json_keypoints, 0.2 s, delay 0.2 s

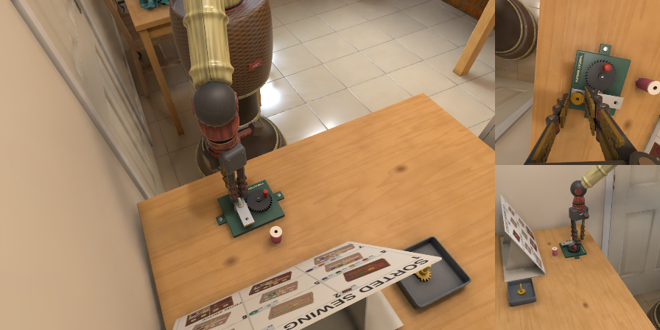R 621 -409 58, -1 0 -100, 100 -5 -1, 30. Camera 1016 -604 714, -52 32 -79, 62 78 -9
{"arm": {"points": [621.5, -409.2, 178.4, 595.8, -408.2, 58.5, 646.1, -410.7, 58.2]}}

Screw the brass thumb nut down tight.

{"arm": {"points": [621.1, -409.7, 178.4, 604.5, -428.7, 58.4, 636.8, -390.1, 58.4]}}
